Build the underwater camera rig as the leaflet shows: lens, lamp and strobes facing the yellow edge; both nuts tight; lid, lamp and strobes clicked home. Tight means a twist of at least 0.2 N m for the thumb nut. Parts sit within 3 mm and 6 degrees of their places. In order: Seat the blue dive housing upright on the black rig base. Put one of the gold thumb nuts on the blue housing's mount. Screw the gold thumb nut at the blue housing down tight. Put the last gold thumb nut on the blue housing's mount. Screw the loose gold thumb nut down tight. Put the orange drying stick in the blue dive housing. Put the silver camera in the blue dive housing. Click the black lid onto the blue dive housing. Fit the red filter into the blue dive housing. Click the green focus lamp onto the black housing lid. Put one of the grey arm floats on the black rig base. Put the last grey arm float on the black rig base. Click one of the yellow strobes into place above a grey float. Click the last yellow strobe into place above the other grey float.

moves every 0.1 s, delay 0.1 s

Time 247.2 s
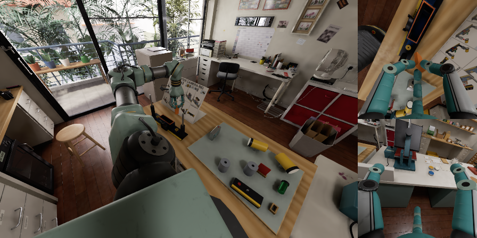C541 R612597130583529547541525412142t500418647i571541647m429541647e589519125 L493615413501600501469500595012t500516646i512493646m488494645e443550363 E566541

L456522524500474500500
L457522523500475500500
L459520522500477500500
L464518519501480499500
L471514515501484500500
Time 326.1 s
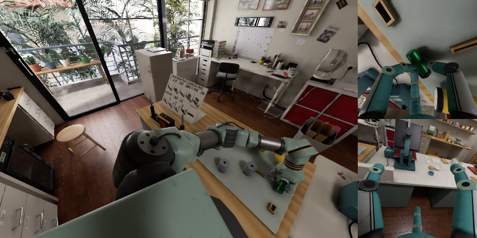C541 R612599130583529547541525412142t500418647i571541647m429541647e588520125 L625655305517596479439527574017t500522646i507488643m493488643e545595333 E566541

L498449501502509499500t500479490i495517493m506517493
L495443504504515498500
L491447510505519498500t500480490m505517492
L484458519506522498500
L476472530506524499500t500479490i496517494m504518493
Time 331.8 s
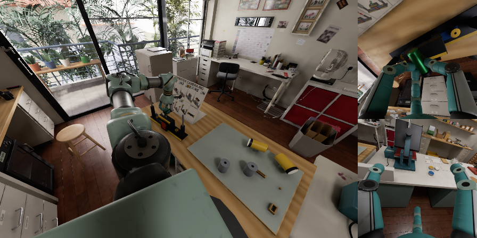C541 R612598130583529547541525412142t500418647i571541647m429541647e589520124 L476629420485598514572520434016t500524646i507491643m493490643e439555361 E566541

hold
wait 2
L498503499501501500500
L496506499
L496509499
L497509499501500500500
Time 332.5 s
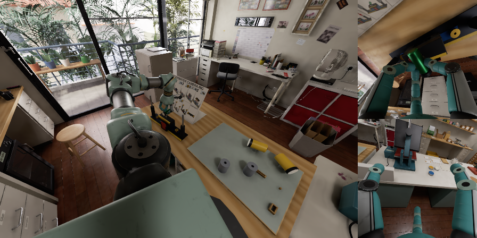C541 R612598130583529547541525412142t500418647i571541647m429541647e589520124 L476630420485598514572521434016t500524646i507491643m493490643e439555361 E566541

L498509499
L499509499
hold
hold
hold
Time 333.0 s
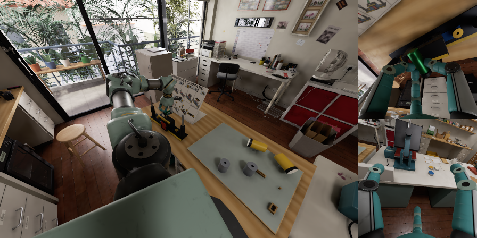C541 R612599130583529547541526412142t500418647i571541647m429541647e589520125 L475632421485598516572522434016t500524646i507490643m493490642e439555362 E566541

Lt500479490i488512490m510512491
hold
hold
L497501500t500480492i490515491
L496496500
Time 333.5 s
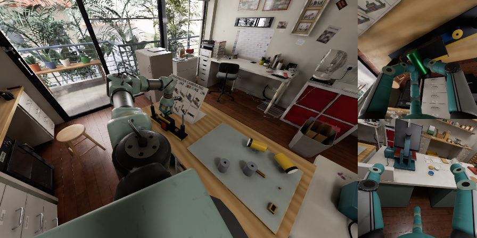C541 R612599130583529547541526412142t500418647i571541647m429541647e589520125 L476633420485598516572522434016t500523645i506488642m494488642e439555362 E566541

L496491500
L497488500
L499488499
hold
hold
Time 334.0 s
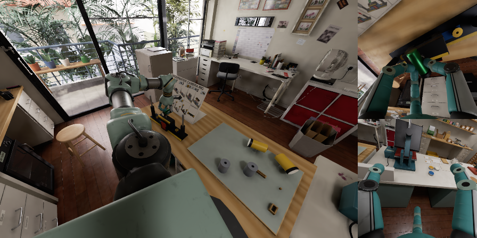C541 R612598130583529547541525412142t500418647i571541647m429541647e589520124 L475630420485598515572521434016t500523646i506489642m494489642e439555360 E566541

hold
hold
hold
L499502500501498498500e497504499
L498505500502496496500
L498507500503496496500
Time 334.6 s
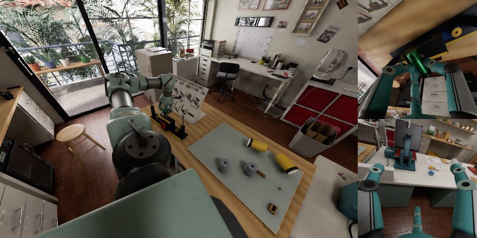C541 R612598130583529547541525412142t500418647i571541647m429541647e589520124 L475630420485598515572521434016t500523647i506489642m494489642e438555360 E566541

L498507499502497497500
L499508499
L500508499
L500507499
hold
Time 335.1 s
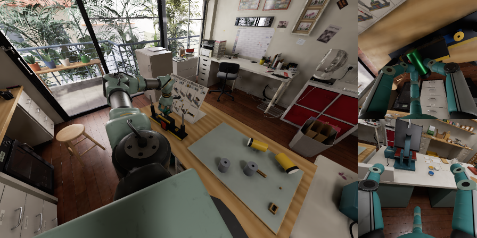C541 R612597130583529547541525412142t500418647i571541647m429541647e589520125 L475632421488598518576520438016t500523646i506488642m494488642e437555360 E566541

L499507499
hold
hold
hold
L498502499
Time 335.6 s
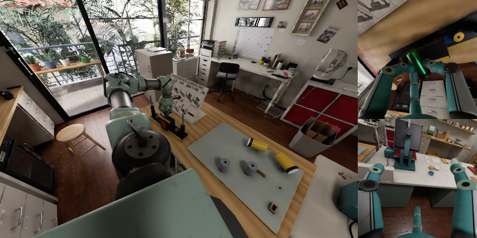C541 R612598130583529547541526412142t500418647i571541647m429541647e589520126 L475632421488598518576520438017t500522646i506487642m495487642e437555361 E566541

L498497499
L498494499
L498491499t500482492i489515490m508515492
L499491499
hold
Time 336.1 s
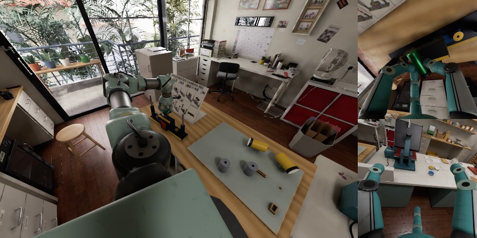C541 R612597130583529547541525412142t500418647i571541647m429541647e589520125 L475631420488598517576520438016t500522646i506488642m494488642e437555359 E566541

hold
Lt500480491i490514491
hold
hold
L499500500497500500500
L499501500494501500500
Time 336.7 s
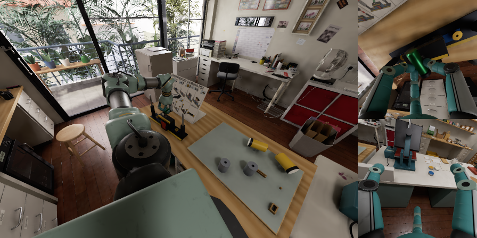C541 R612597130583529547541525412142t500418647i571541647m429541647e589520125 L475629420488598517575520437016t500523647i506488642m494488642e437554359 E566541

L499502500492501499500
L499502500492502499500
L499504499
L499506499
L499507499499500500500
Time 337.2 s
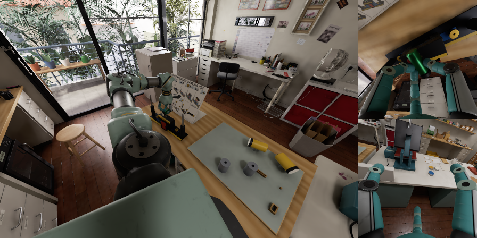C541 R612597130583529547541525412142t500418647i571541647m429541647e589520125 L475631420489599508574514435016t500523647i506488642m494488642e440555361 E566541

L499507499
hold
hold
hold
hold
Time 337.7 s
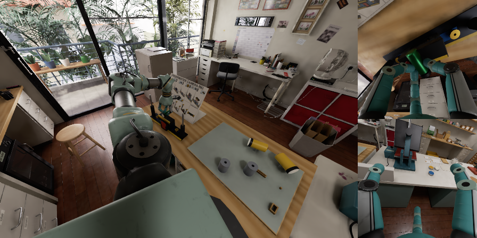C541 R612597130583529547541525412142t500418647i571541647m429541647e589520125 L475634420489599507574513434016t500523647i506488642m494488642e441555362 E566541

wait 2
L500501499t500472484i482519482m518518483
L500503500t500470482i479521479m521520480
L500505500t500468481i477522477m523521478
L499507500
L499510500t500469482
L498512500
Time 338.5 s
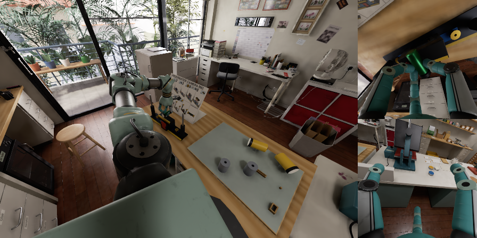C541 R612598130583529547541525412142t500418647i571541647m429541647e589520125 L475635421489599508575513435016t500521646i505488642m495487642e442555363 E566541

L498514500
L498516500
L497516501
L497516501
hold
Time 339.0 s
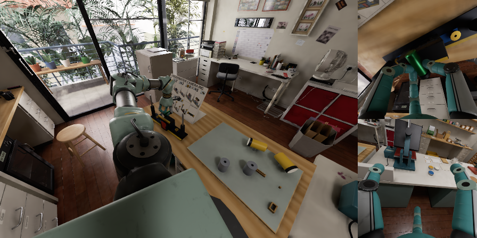C541 R612598131583529548541526413142t500418647i571541647m429541647e589520127 L475635422489599509575514435017t500520645i505486642m495486641e442556364 E566541

Lm521524479
L497515502t500471484
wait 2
L497512502
L497508502
L497505502
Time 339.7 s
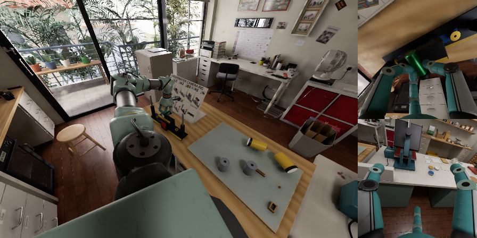C541 R612598131583529548541526413142t500418647i571541647m429541647e589519127 L475635422490599508575513435017t500519644i505486642m496485641e443556365 E566541

L498502501
L498498501
L498495501
L498494501
L498495501t500470483i477524476
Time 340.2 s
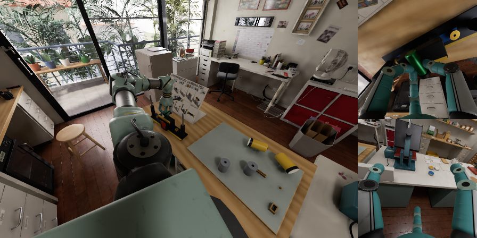C541 R612597130583529547541525412142t500418647i571541647m429541647e589519125 L475635420489599507574513435016t500521645i505487643m495487642e442555362 E566541

Lt500469482
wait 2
L499498500t500483493i487512490m512511491
L499499500t500501500i499500500m501500500
Lt500502500i501499500m499499500
Lt500503500i502499500m498499500
Lt500503500i503498500m497498500
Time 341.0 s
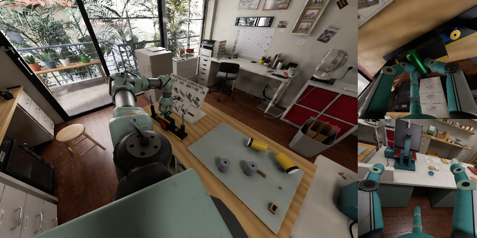C541 R612597130583529547541525412142t500418647i571541647m429541647e589520125 L475634420489599507574513435019t500524646i507487643m493487643e442555362 E566541

Lt500507500i511495502m490496502
Lt500515500i520494503m481494503
Lt500512500i519496502m481495503
Lt500505500i514498501m485497502
Li508499501m491499501
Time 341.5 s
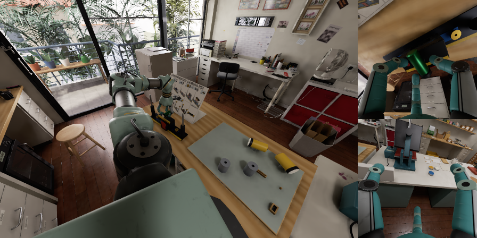C541 R612597130583529547541525412142t500418647i571541647m429541647e589520125 L475635420489599507574513435050t500538646i525482646m475482645e442555362 E566541

L500497499m495500501
L501486498
L505473498500499500500t500503500i504498500m496498500
L520468498500494498500t500505500i506497500m494497500
L538472500499488495500t500505500
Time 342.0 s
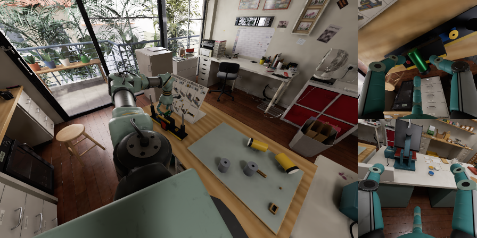C541 R612597130583529547541525412142t500418647i571541647m429541647e589520125 L476630420489599507575513435059t500538647i532481647m468481646e441555362 E566541

L556484502499482493500
L565494504498479492500i502500500
L569501504498477492500
L569503503497476492500
L567504498497476492500
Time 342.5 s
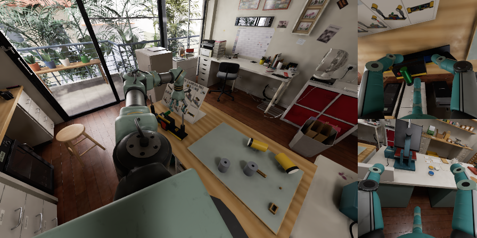C541 R612597130583529547541525412142t500418647i571541647m429541647e589520125 L499626422497600503590504456068t500542646i536479647m464479646e453556367 E566541

L564503493497476491500
L560503484496476492500
L556502477496476492500
L552503467495476492500
L547503459495477492500e506502501
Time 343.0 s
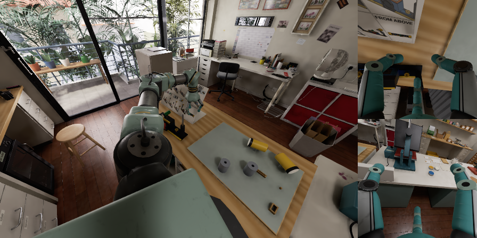C541 R612597130583529547541525412142t500418647i571541647m429541647e589520124 L525627417508600499599492489068t500542646i537479647m463479646e468559370 E566541

L543503450493476492500e500499500
L539503444493476493500e499499500
L537502441492476493500e500503500
L536503439492476494500
L536503438491477494500
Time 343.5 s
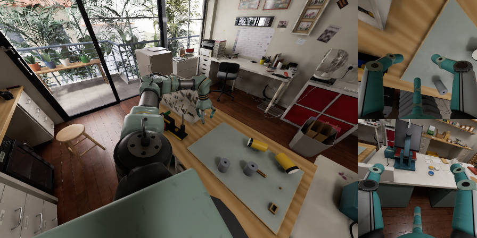C541 R612597130583529547541525412142t500418647i571541647m429541647e589520125 L543629397519598494596483523068t500542646i537479647m463479646e469560371 E566541

L536503438490477494500
L536502439490477494500
L536503439489476494500
L537503438489477494500
L537503438488477494500
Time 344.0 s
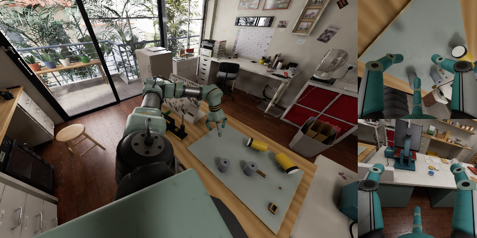C541 R612597130583529547541525412142t500418647i571541647m429541647e589520125 L559631372530595489581481555068t500542646i537479647m463479646e472563371 E566541

L537503438488477495500
L536503439487477495500e529514499
L536503439487478495500
L536503439486478495500
L534503442487479496500
